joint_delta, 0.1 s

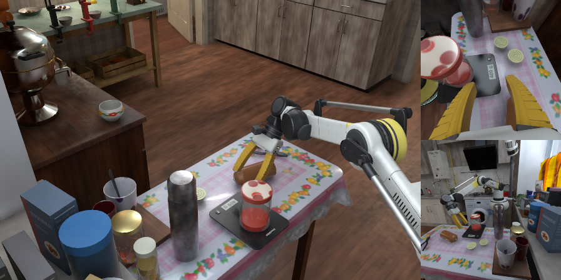R joints 29 76 114 -147 -100 -118, 742 -232 107, 11 55 -83, 99 0 13, 70. Torso joints 124. Camera 94 545 928, 60 -57 -55, -69 -72 -1

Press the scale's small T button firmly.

R462531474487531520460
